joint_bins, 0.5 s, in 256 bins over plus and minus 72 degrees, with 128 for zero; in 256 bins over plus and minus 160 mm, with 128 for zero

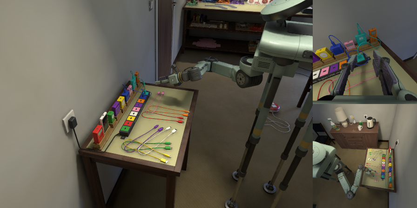R joints 45 77 -82 141 22 -103 -89, 728 115 130, 90 -4 -44, -14 -97 -19, 44. Torso joints 603. Base. Camera 200 1275 872, 35 -73 -58, -90 -43 0

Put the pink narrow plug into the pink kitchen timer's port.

119 142 141 110 173 120 152 94 127 128 128 128
